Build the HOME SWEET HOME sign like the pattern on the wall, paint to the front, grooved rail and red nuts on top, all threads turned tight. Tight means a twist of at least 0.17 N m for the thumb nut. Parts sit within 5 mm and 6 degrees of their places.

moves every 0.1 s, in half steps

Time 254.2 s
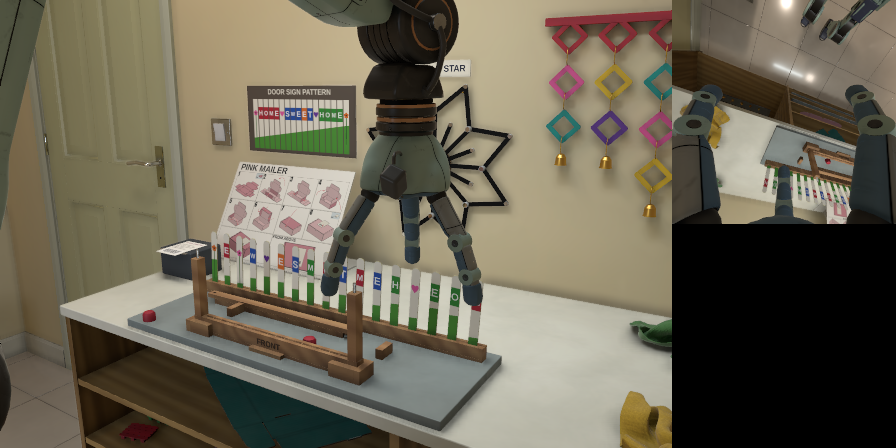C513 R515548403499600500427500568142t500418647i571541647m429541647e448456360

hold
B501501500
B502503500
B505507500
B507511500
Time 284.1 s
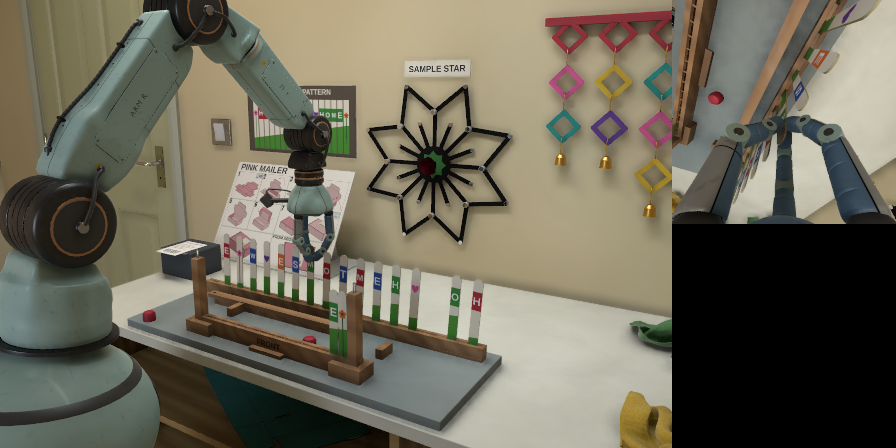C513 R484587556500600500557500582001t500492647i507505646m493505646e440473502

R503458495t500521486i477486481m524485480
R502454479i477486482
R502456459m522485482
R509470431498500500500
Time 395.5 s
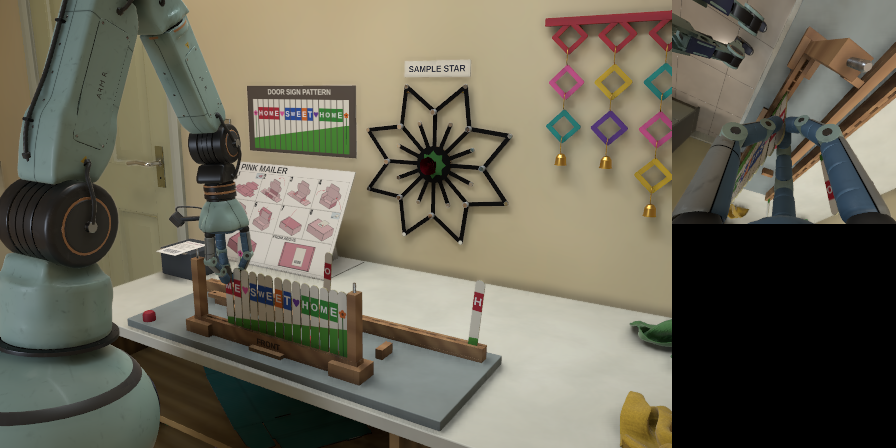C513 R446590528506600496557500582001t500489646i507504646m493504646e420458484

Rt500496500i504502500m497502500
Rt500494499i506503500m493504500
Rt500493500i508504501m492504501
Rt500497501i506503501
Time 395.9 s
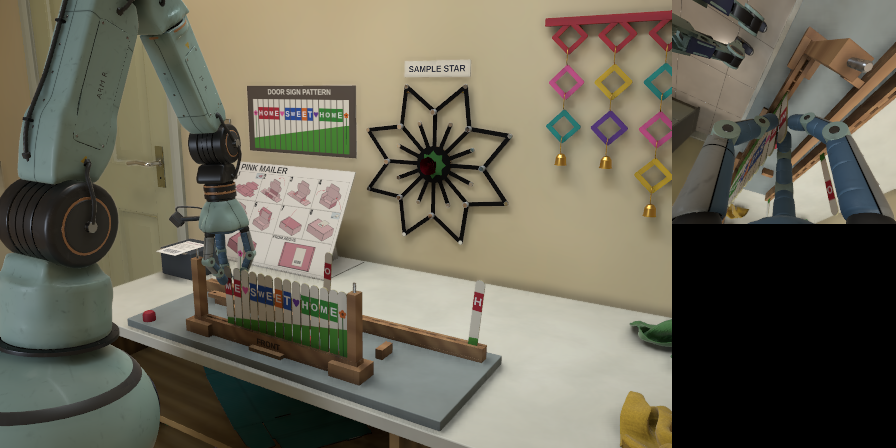C513 R446590528505600496557500582015t500483646i513507646m487508646e420458484

Ri503502501m497502501
R500490502
R502472502
R507454503
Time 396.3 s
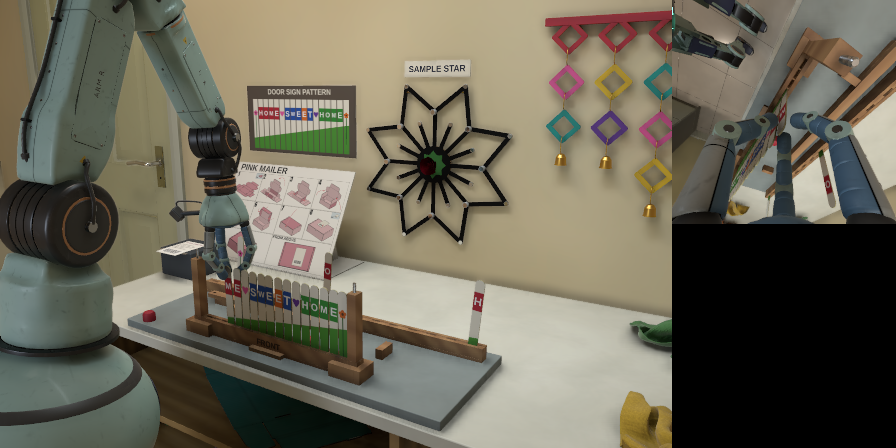C513 R446586528505600496557500582018t500483647i515509647m485509647e419457482

R513442506502500502500
R533448514
R562466527500500502500
R585486537
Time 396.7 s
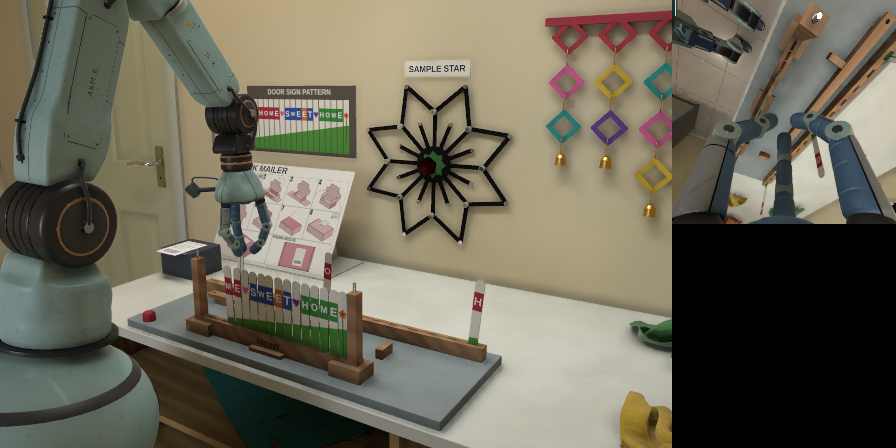C513 R456576533504600497556500583018t500483647i515509647m485509647e418456479

R592496541500500502500
R592500541
R591500539
R589502538502500500500
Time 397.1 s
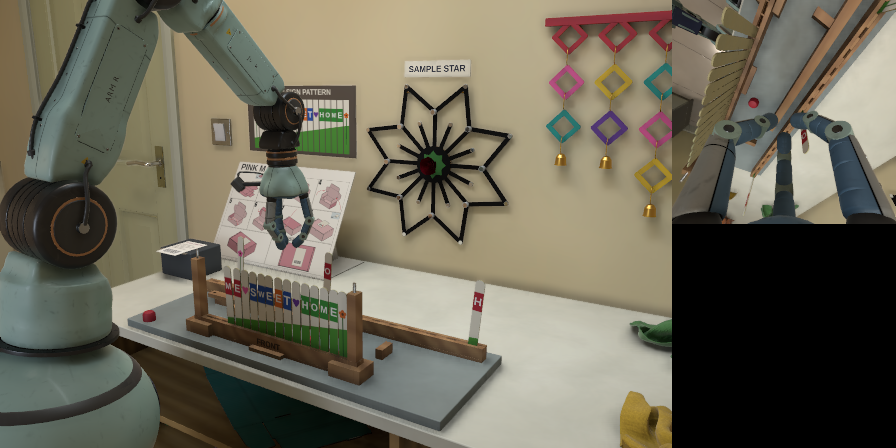C513 R475576541502600497557501583018t500483647i515509647m485509647e429461488

R591504539502500502500
R585514537
R569530531
R545542522502502500500
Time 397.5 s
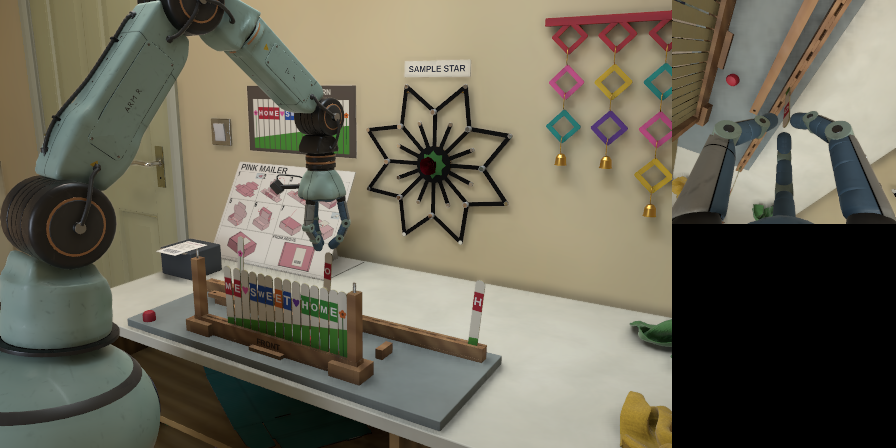C513 R492580549501600498557501582018t500483647i515509647m485509647e440470497

R520550508
R504546499502500502500
R500534498
R500520500
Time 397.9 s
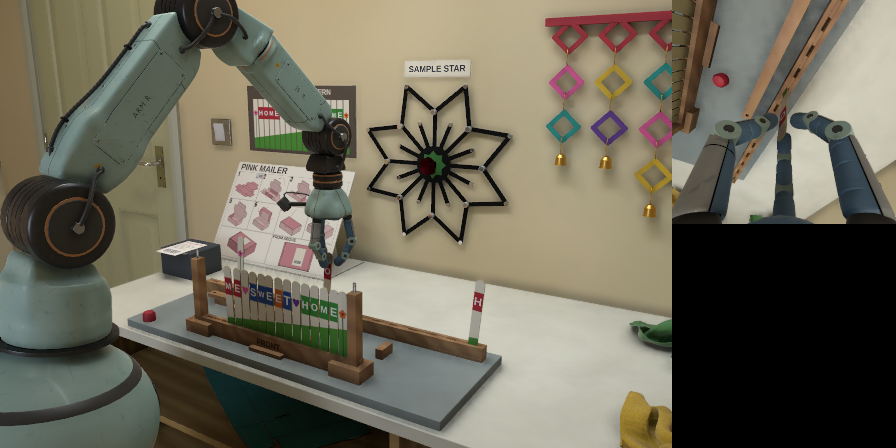C513 R493589549500600499557501582018t500483647i515509647m485509647e445475500

hold
R498502500
hold
hold
Rt500506500i496497500m505497500
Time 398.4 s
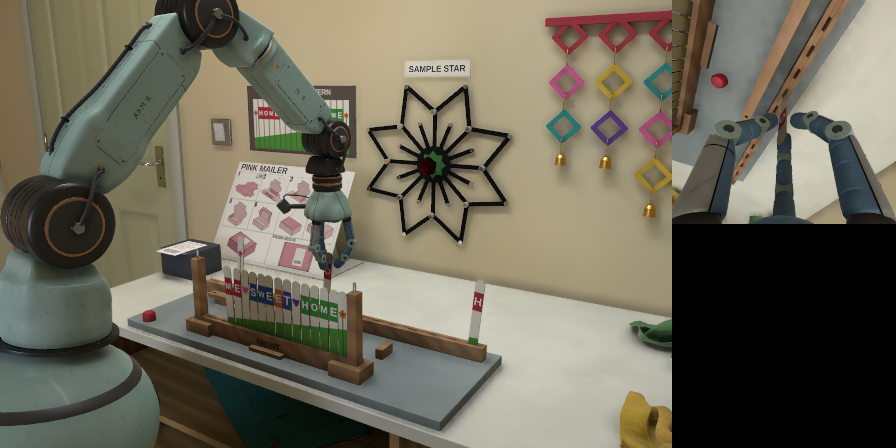C513 R493590549500600499557501582018t500483647i515509647m485509647e445475501

R498500500
Rt500506500i495497500m505497500
Rt500506500i495497500m505497500
Rt500506500i495497500m505497500
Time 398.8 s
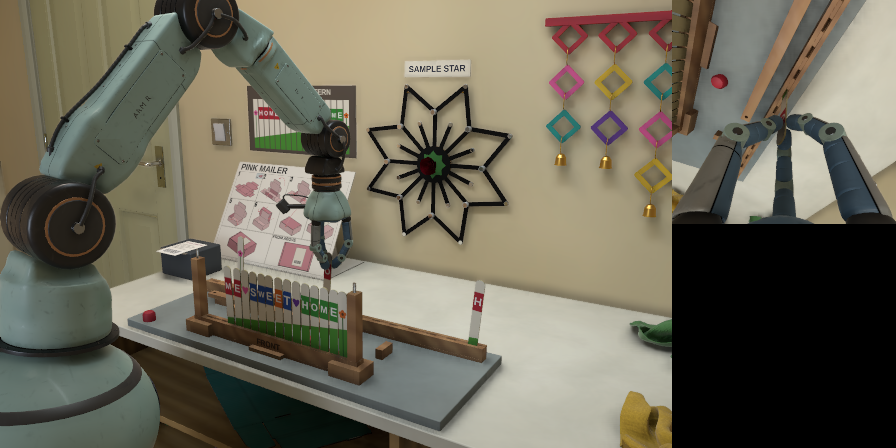C513 R493589549500600499557501582005t500490647i510506647m491506648e445475501

Rt500501499i499499499m502499499
R500494500t500508495i489494493m511493493
R502484500t500516490i480488485m520488485
R502468500t500522486i475485480m525485480
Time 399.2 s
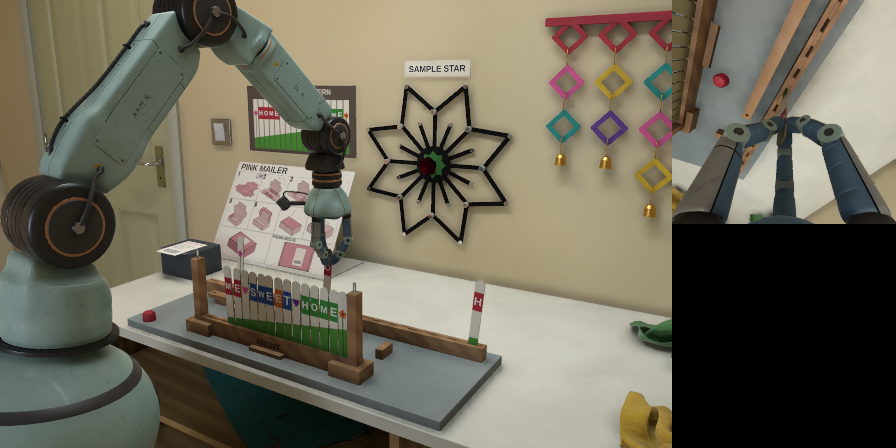C513 R493587549500600499557501582000t500492646i506505645m494505646e444474500

R499458496i477485482m523485482
R480452490m522485482
R453454480
R422466478498500498500i479485483
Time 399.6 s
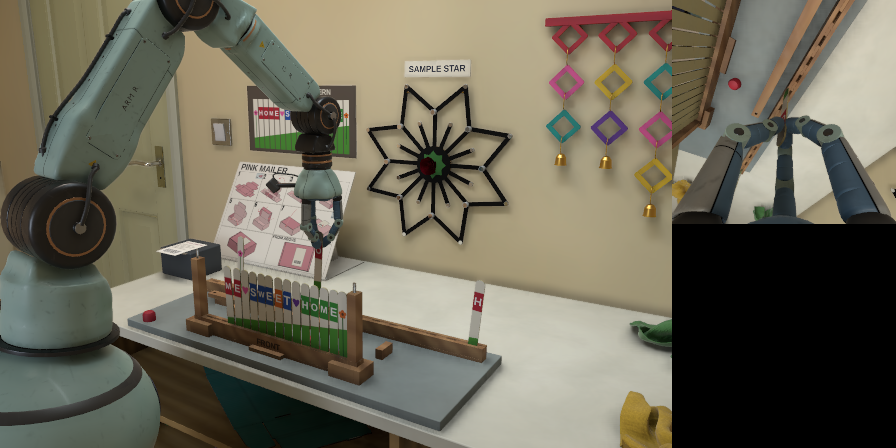C513 R486577546500600499557500582000t500493646i506505645m495505645e439468495

R400486477497500496500
R392498478497500496500
R392502478495500497500
R392504478
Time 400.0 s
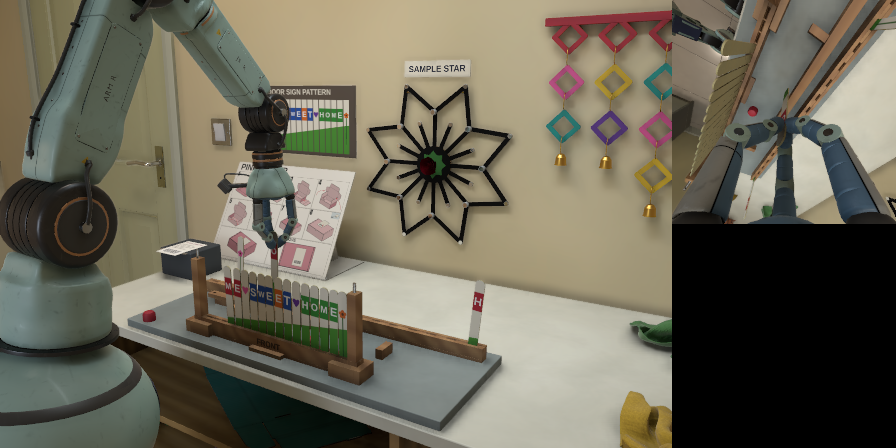C513 R466577542503600497557500582000t500492646i506504645m495505645e426460488

R394506478498500498500
R410508475497502496500i479484483m521484482
R423510472
R444512472498500498500
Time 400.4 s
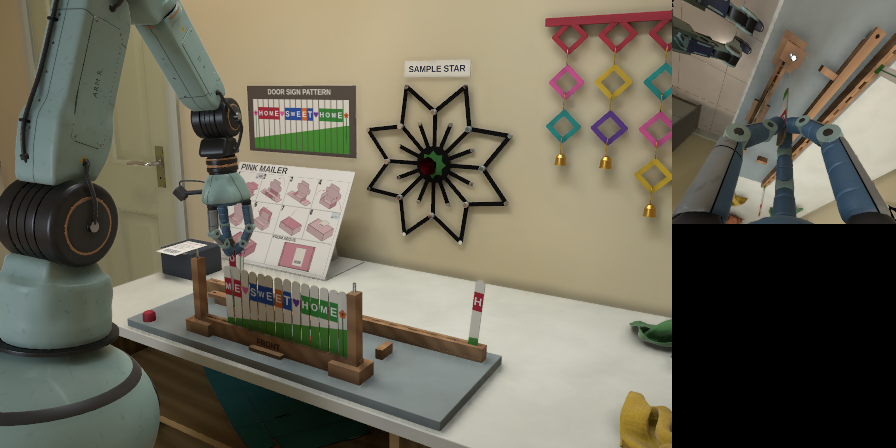C513 R445579536507600495558500582000t500492646i506504645m495504645e418456482

R464510474
R483506485
R495504493
R500502498
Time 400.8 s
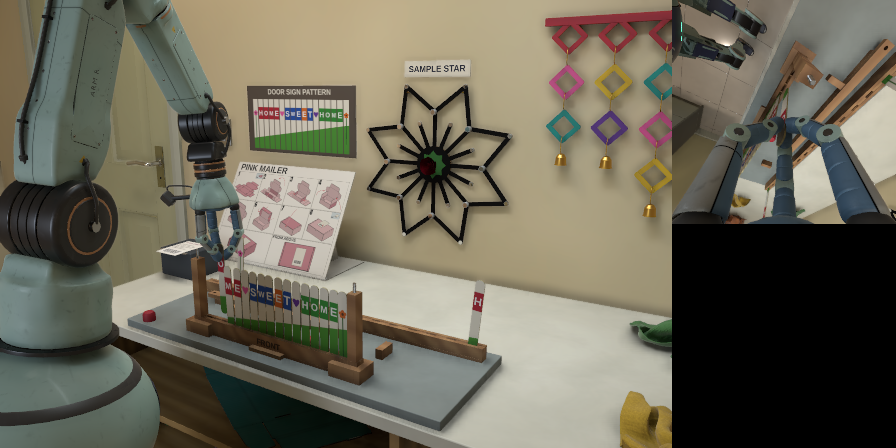C513 R442580533507600495557500582000t500492646i506504645m495504645e416456480

Ri480483483m520484482
hold
hold
R500502500498500500500
R497506496496500499500
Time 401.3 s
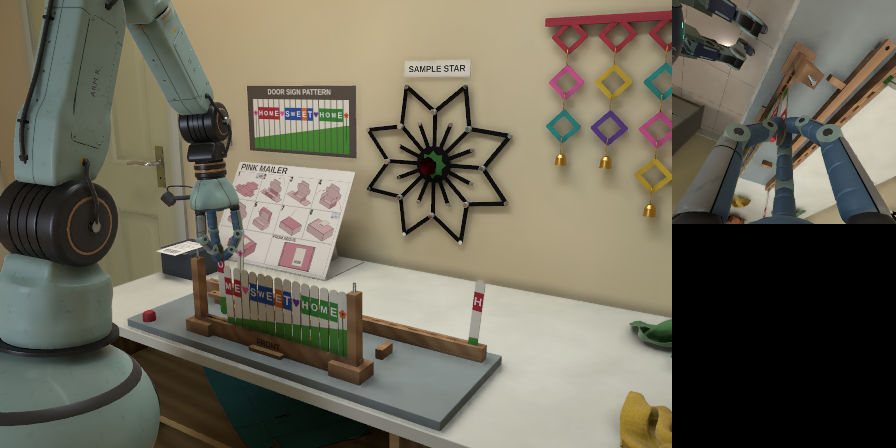C513 R442581533507600494557501582000t500492646i506504645m495504645e416456480

R497508496496500499500
R497510496
R500512498
R500512500i481483483m519483483
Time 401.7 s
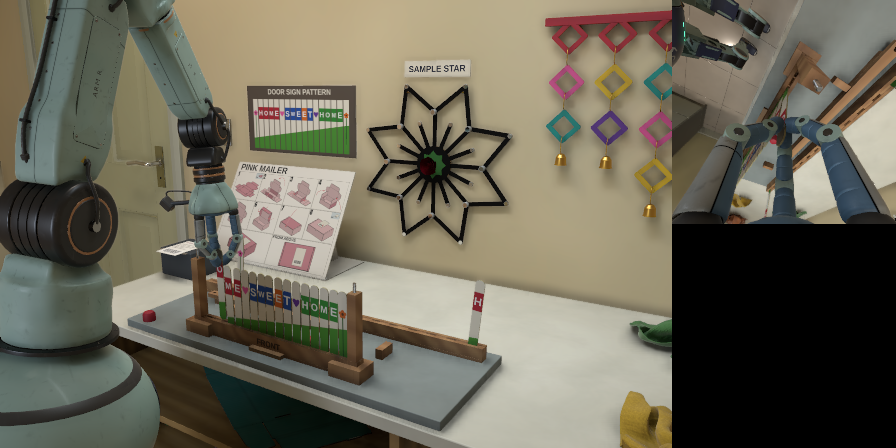C513 R441583532507599492557502582000t500492646i506504645m495504645e417456482

R500510500
R500510500
R500512500
R500512498
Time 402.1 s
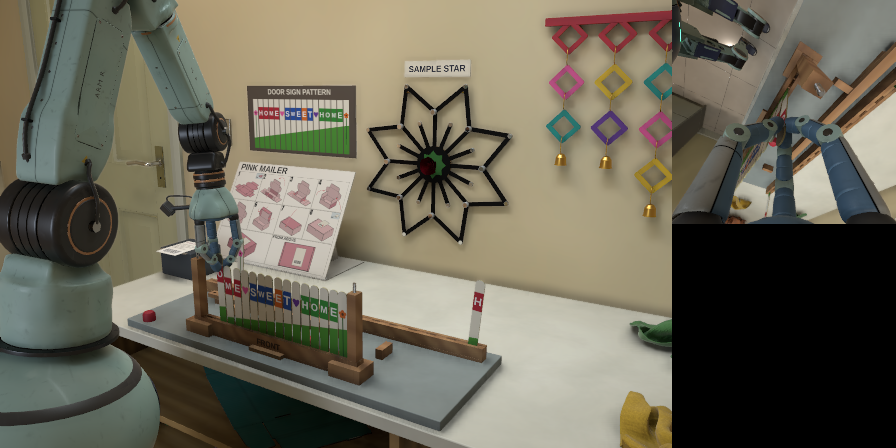C513 R441585532507599492557502582000t500492646i506504645m494504645e418457484

R500510498
R500510498502500500500
R500512498
R500510498502500500500
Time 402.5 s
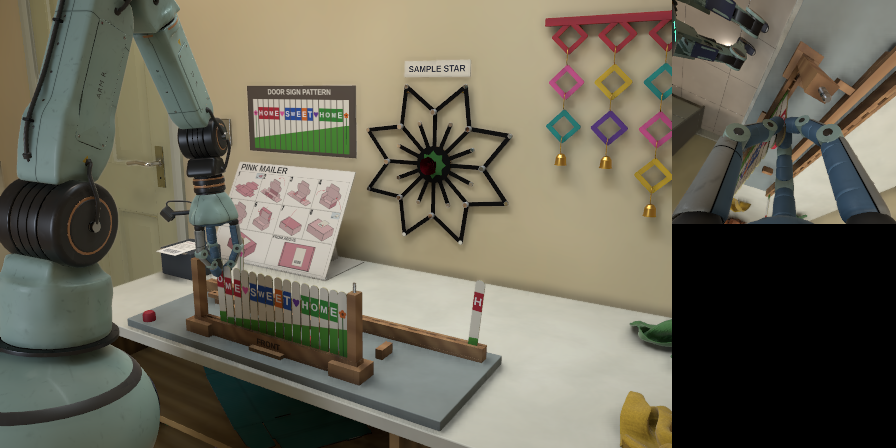C513 R441587532508599493557501582000t500492646i506504645m494504645e418457485

R502510498502500502500t500522486i482483484
R503510495503500504500
R504510497503500504500
R504508497
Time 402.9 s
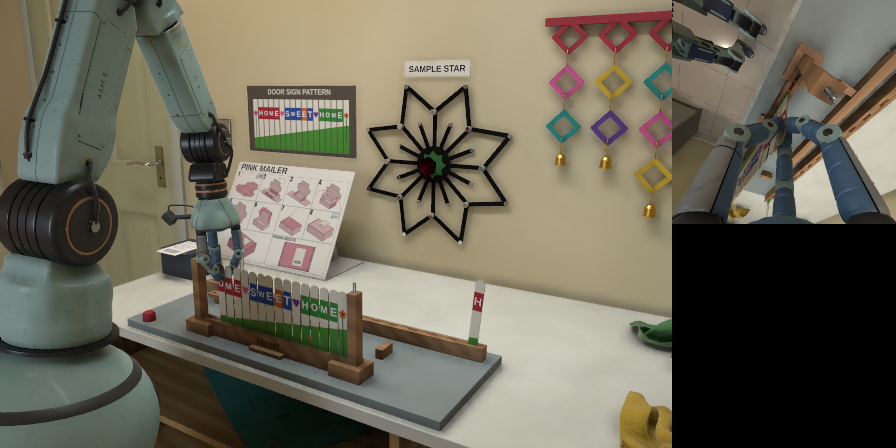C513 R442590531506600495557501582000t500492646i506504645m494504645e419458486

Ri482482484m518483484
R500500500
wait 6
Rt500522485i483482484m517483484
hold
hold
hold
hold
hold
Ri484482485m517483485
hold
hold
hold
hold
hold
Rm516483485
hold
Rt500516490i488487490m512489491
Rt500505498i497496498m503496498
Rt500499500i501501500m499501500
Rt500497500i503502500m497502500
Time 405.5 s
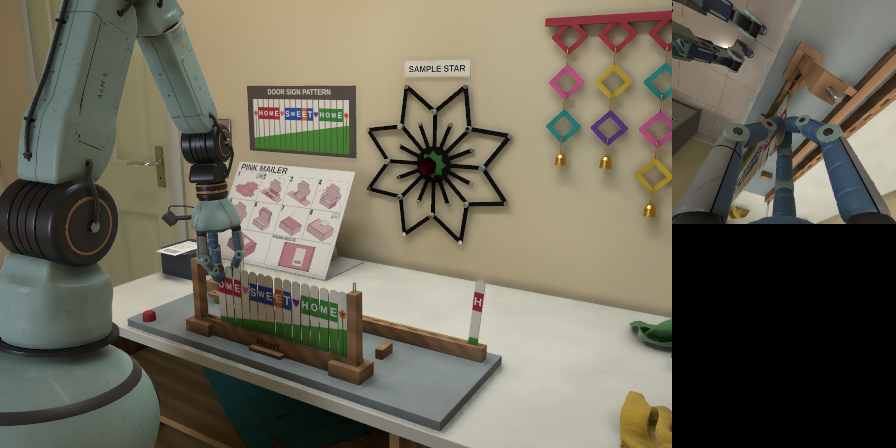C513 R442590531506600495557501582001t500491647i507504646m494504646e419458486

Rt500495500i505502500m495502500
Rt500493499i507503500m492503500
Rt500494500i507503501m492503501
Rt500497500i504502501m495502501
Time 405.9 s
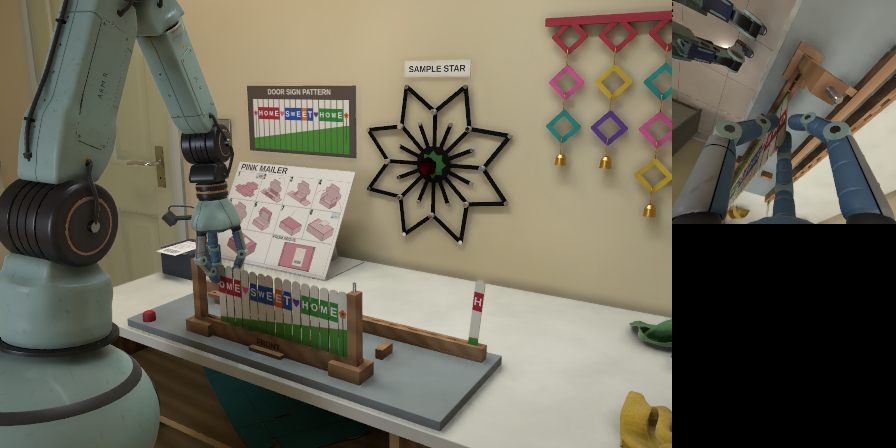C513 R442590531506600495557501582015t500484646i513508646m487508646e419458486

R500496502m498501501
R500480502
R504460501
R515442495
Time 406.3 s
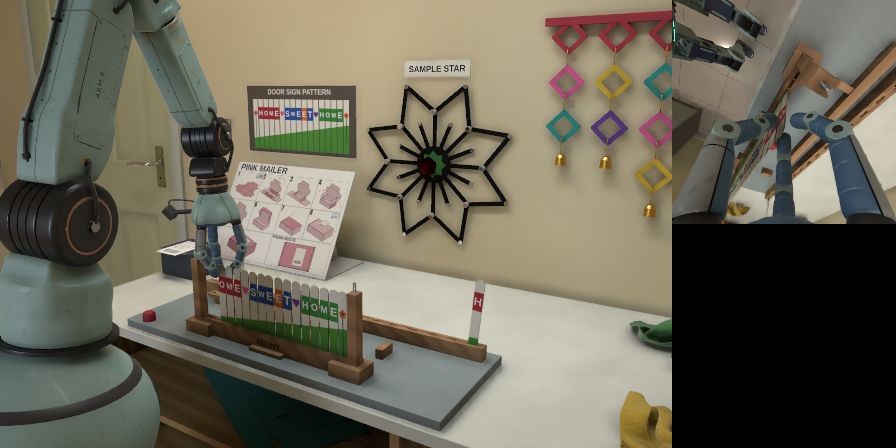C513 R442586531506600495557501582018t500483646i515509647m485509647e418457483

R533438490500500502500
R564458484
R592482478
R608494477500500500500
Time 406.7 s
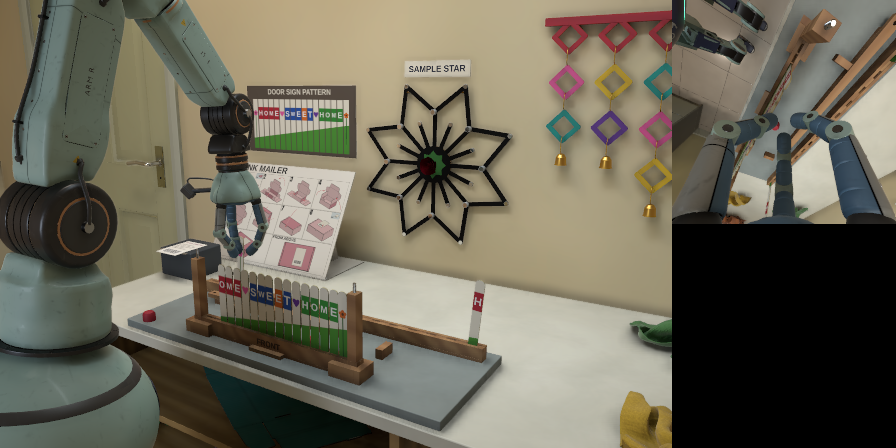C513 R455576528504600496557501582018t500483646i515509647m485509647e418455477

R609500475
R609502473500500500500
R609502475
R607502475
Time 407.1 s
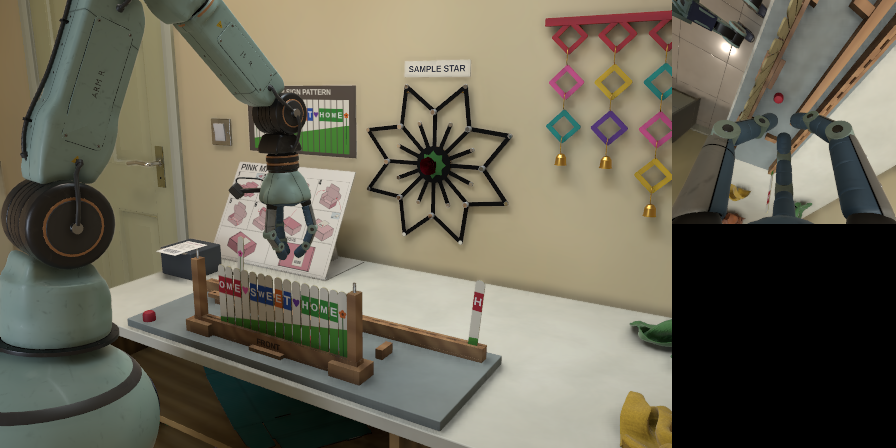C513 R478576523503600497557501582018t500483646i515509647m485509647e427458480

R607502475500500500500
R609502475
R607502473
R607500475
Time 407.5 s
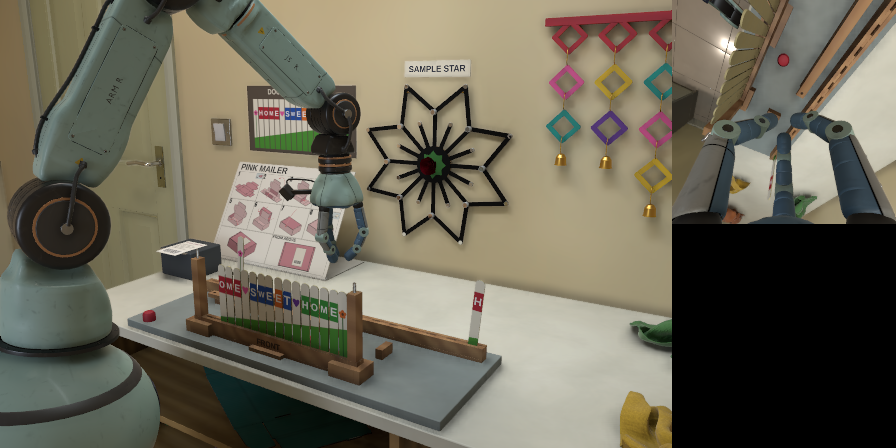C513 R501576517502600497557501582018t500483646i515509647m485509647e439464483

R607500475502500500500
R607502475
R607502475
R607502475
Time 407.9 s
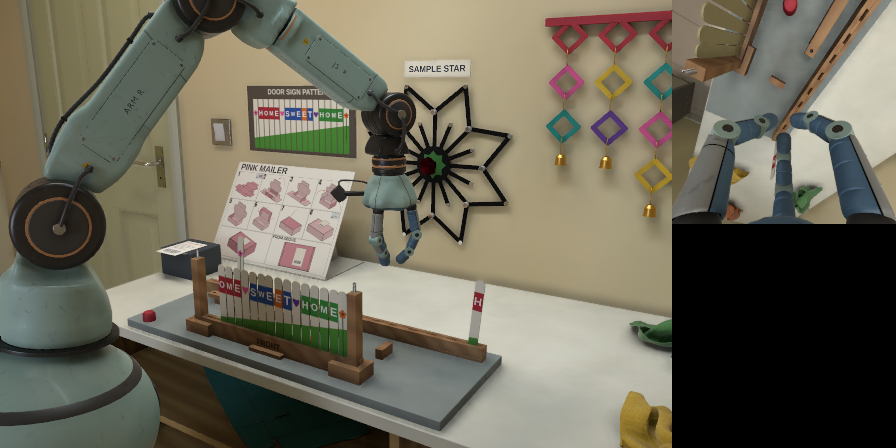C513 R524576512501600498557501582018t500483646i515509647m485509647e454472484

R605500476500500500500
R605500476
R605504476
R601514476502500500500
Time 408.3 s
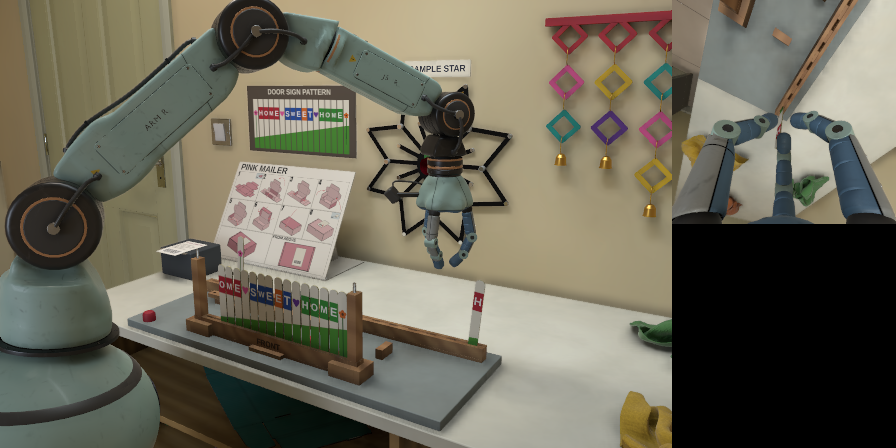C513 R547576507500600498557501582018t500483646i515509647m485509647e469486483

R590526479
R557542487
R524552495
R504544501502500500500
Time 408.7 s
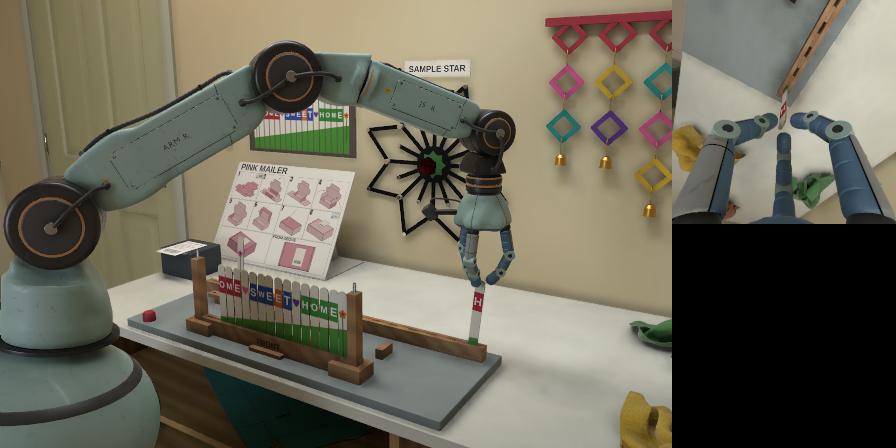C513 R560584504500600499557501582018t500483646i515509647m485509647e480500482

R500530502
R500516500
hold
hold
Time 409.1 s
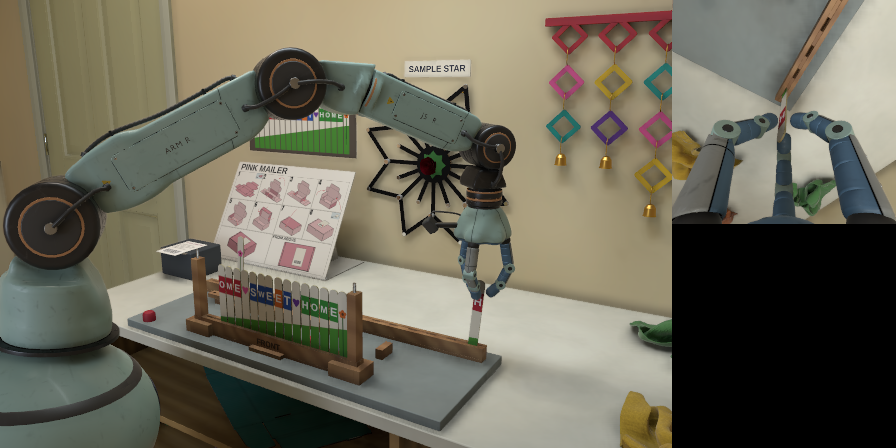C513 R560589504499600500557500582018t500483646i515509647m485509647e481501482

hold
Rt500505500i496498500m505497500
hold
Rt500505500i496497500m505497500
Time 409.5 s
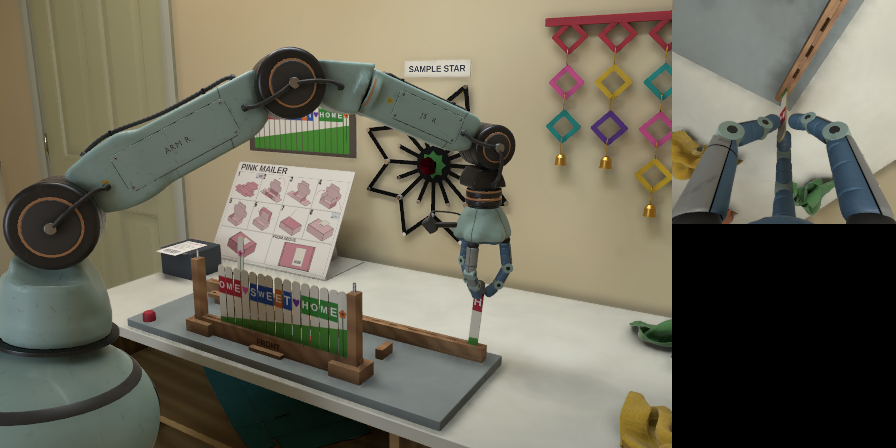C513 R560589504499600500557500582011t500487646i512507647m488507647e480501482

Rt500505500i496497500m505497499
Rt500505500i496497500m505497500
R500498500t500505500i495498500m505497500
R502492500t500504498i495497497m505497497
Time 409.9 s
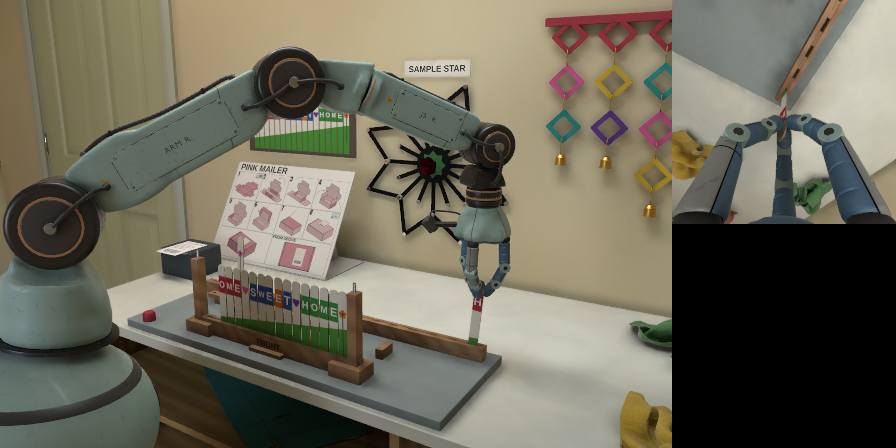C513 R560588504499600500557500582004t500490648i509506648m492505648e480501482

R502484500t500511493i485491490m515491489
R502470500t500518488i477486482m523486481
R500456500t500520487i477485481m524485480
R480450500t500520487
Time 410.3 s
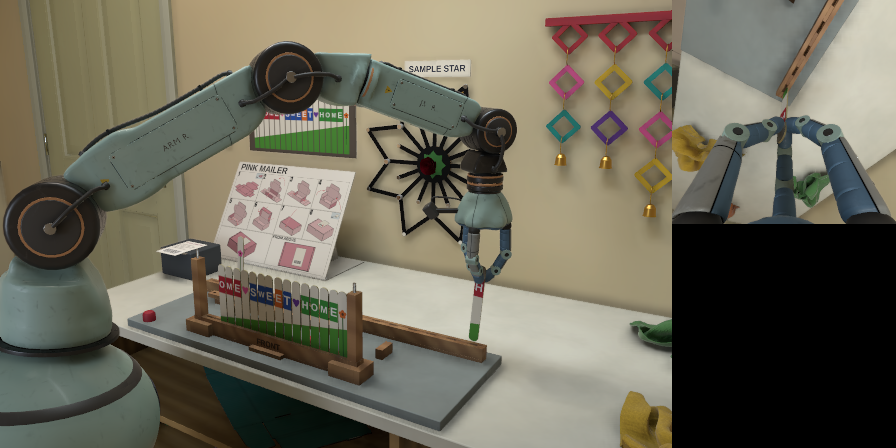C513 R560581504499600500557500582000t500492646i506504645m495504645e479499482

R456452504m522485482
R428468520
R407484534498500500500
R398496540498500498500
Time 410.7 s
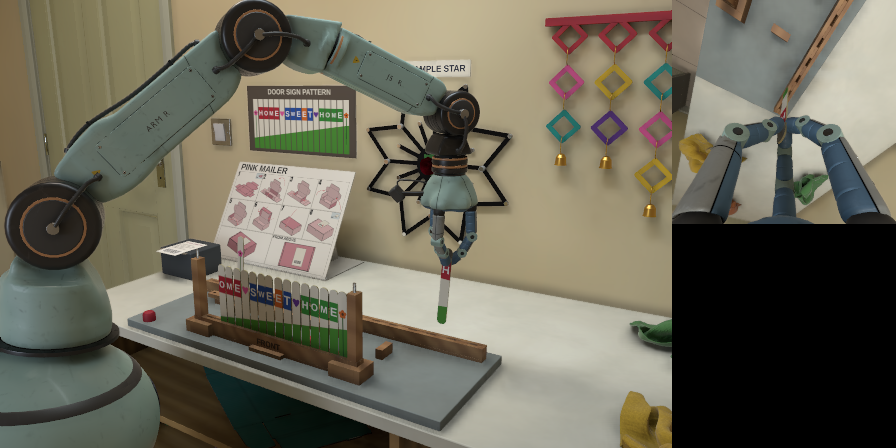C513 R543575509500600499557500582000t500492646i506504645m495504645e468485483

R398500540
R398500540498500500500
R398498540498500500500
R398500542498500498500
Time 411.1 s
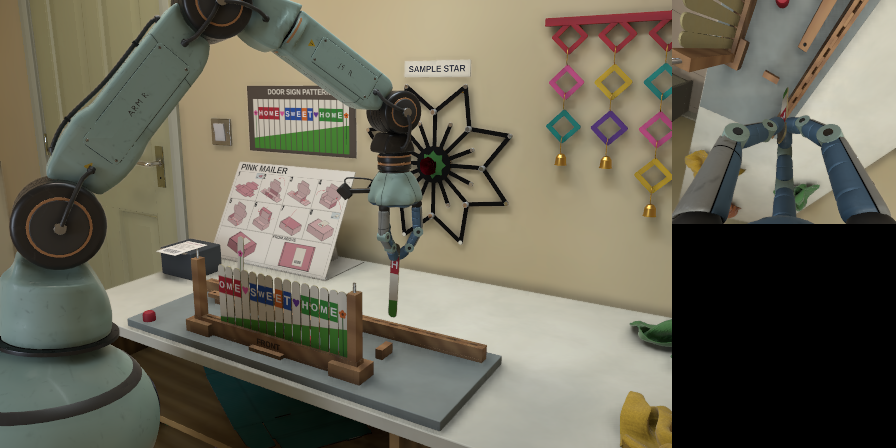C513 R521575517502600498557501582000t500492646i506504645m495504645e454473485

R398500542i479485483m521484482
R400500540500500500500
R400500540500500500500
R400500540
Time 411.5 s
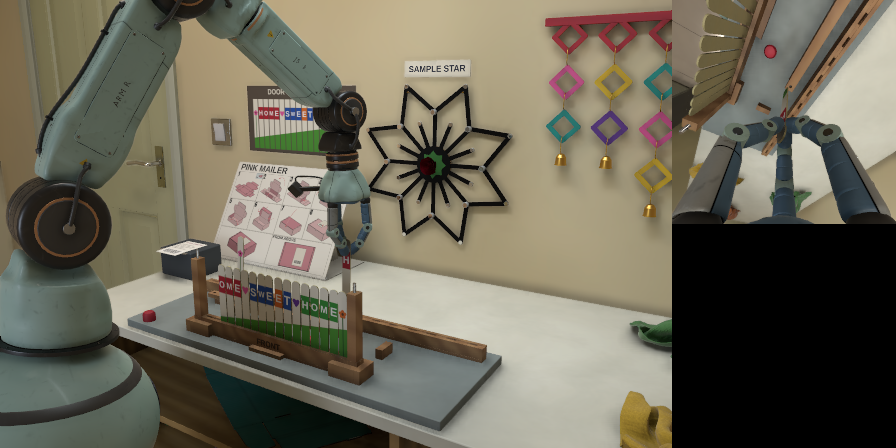C513 R502576525503600497557500582000t500492646i506504645m495504645e441465486

R400500540498500500500
R400502540
R400502540500500498500i480484483
R400500540
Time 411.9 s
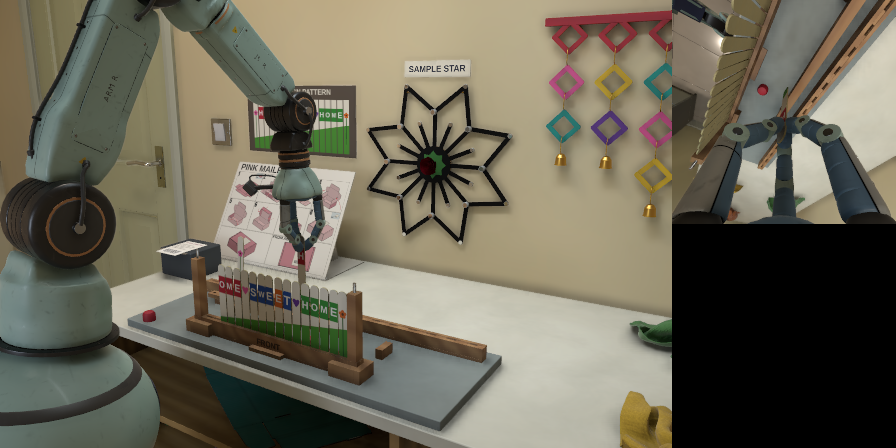C513 R478576534506600496557500582000t500492646i506504645m495504645e430461486

R400500540500500500500
R398500540498500500500
R400502540
R398502532498500500500
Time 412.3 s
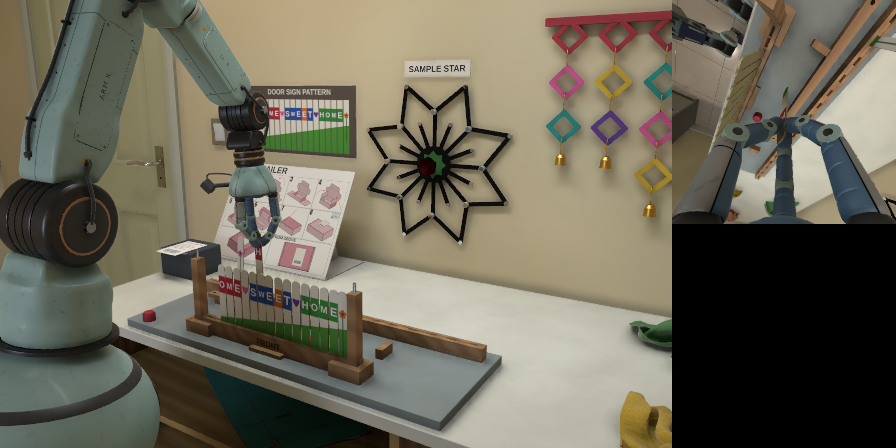C513 R456576543507600495557501582000t500492646i506504645m495504645e422459486

R400504519m520483482
R419508491500500500500
R441510467500500500500
R459510459
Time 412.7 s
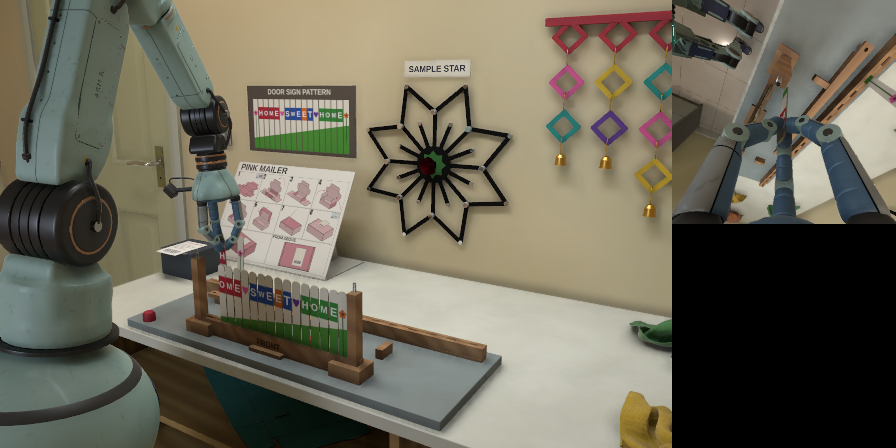C513 R441578541508599494557500582000t500492646i506504645m494504645e417457484

R475510466
R486508480i481484483
hold
hold
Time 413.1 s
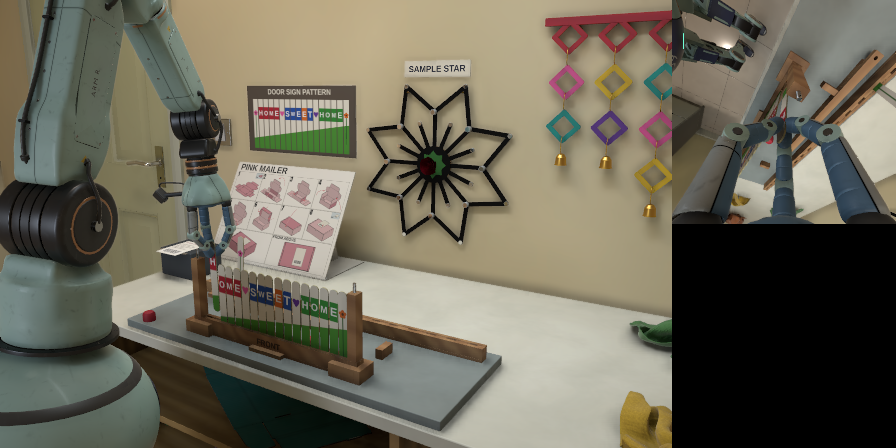C513 R437579536508600494557500582000t500492646i506504645m494504645e415456481

R500500500
hold
Ri482484484m519483483
hold
R500504498
R499508494498498500500
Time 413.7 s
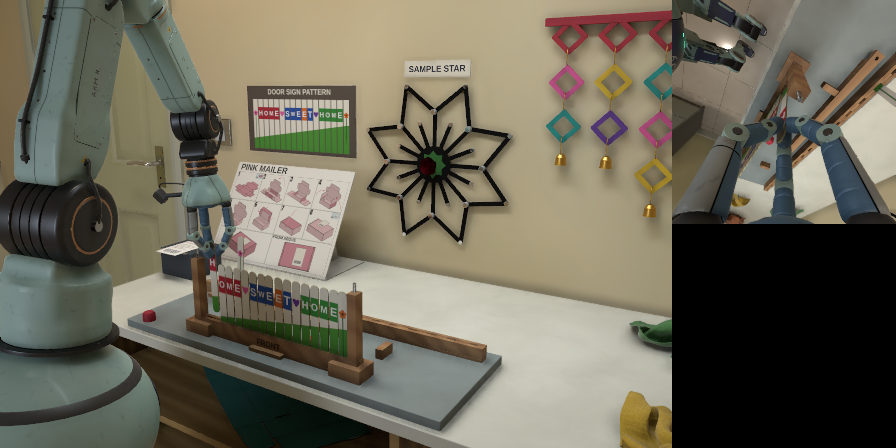C513 R437580535507600494557501582000t500492646i506504645m494503645e415456481

R499510494
R500510498
R500512500
R500512500
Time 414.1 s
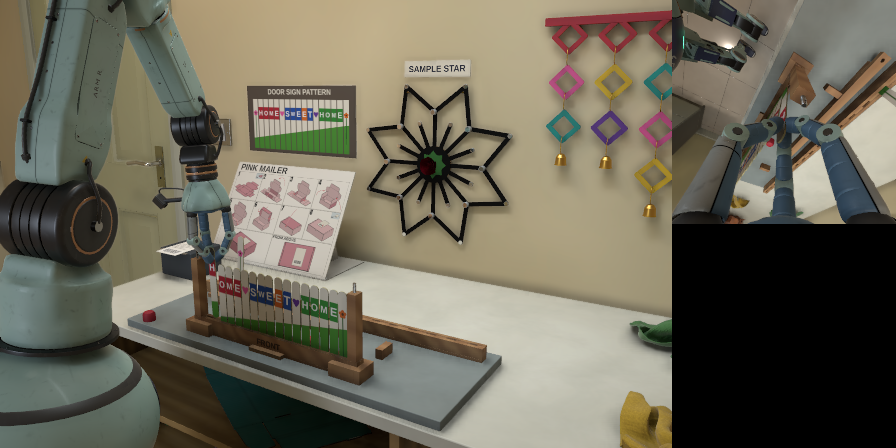C513 R437582535507599493557502582000t500492646i506504645m494503645e416456482

R500512500
R500510500
R500510498
R500512498t500521486i483484485
